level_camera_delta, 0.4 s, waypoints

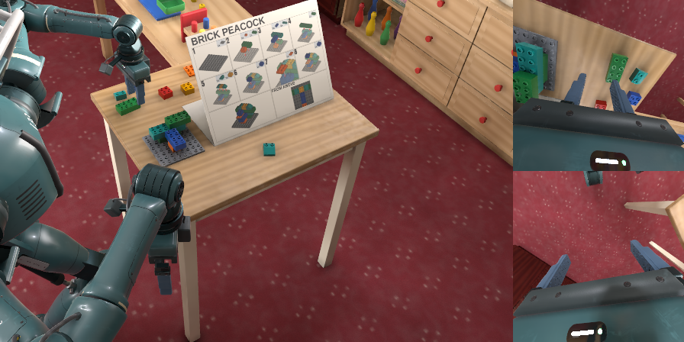R -114 863 564, 0 100 0, -6 0 100, 110. L -279 1004 1194, -1 100 -1, -61 0 80, 45. Base. Camera 1077, 4 74 68, 100 -6 0

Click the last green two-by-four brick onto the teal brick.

R500501500 L474512529501497500500 B500500500
